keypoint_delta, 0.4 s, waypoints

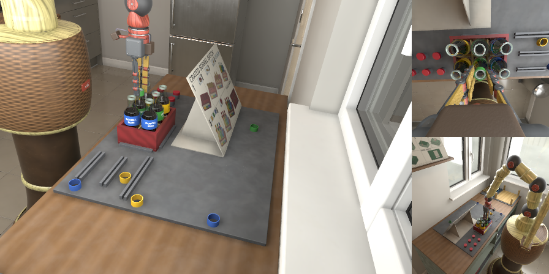R -187 460 1017, -1 100 0, -23 0 -97, 30. Base. Camera 649, 5 53 85, 100 -9 0

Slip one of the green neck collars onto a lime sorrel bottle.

R500510500500501495502501504 B500500500
